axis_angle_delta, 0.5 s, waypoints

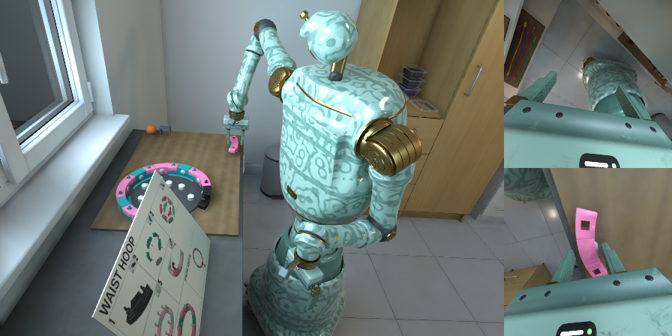R 136 -496 834, 0 1 -100, 90 -43 0, 50. L 255 237 745, 0 0 -100, 0 -100 0, 110. Base. Camera 697 665 1533, -42 -73 -54, -89 45 8

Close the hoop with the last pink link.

right position: 0.0 0.0 -0.7; rotation: -0.96 -0.26 -0.06 0.1; gripper: 1.0
left position: 0.0 0.0 0.0
base: 0.0 0.0 0.0
